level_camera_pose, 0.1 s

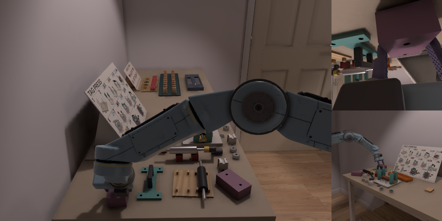R -124 494 562, 1 86 50, -100 0 2, 53. Base. Camera 529, -1 41 91, 100 3 0
R469624391501586550400500502053 B500500500

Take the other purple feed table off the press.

R469624391501586550400500502043
